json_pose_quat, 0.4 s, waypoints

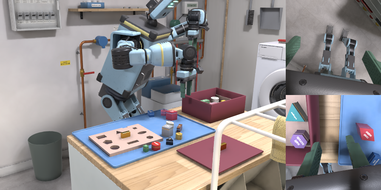R 447 -411 123, 1 0 -100, -29 -96 0, 44. L 342 128 271, 0 0 -100, 0 -100 0, 110. Base. Camera 792 -1782 535, -37 88 -29, 92 39 0
{"right": {"position": [0.447, -0.411, 0.123], "rotation": [0.001, -0.989, 0.147, -0.003], "gripper": 0.044}, "left": {"position": [0.342, 0.128, 0.271], "rotation": [0.001, 1.000, 0.000, 0.000], "gripper": 0.110}, "base": [0.000, 0.000, 0.000]}

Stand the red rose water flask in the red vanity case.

{"right": {"position": [0.398, -0.470, 0.088], "rotation": [0.000, -0.994, 0.106, -0.001]}, "left": {"rotation": [0.000, 1.000, 0.000, 0.000]}}
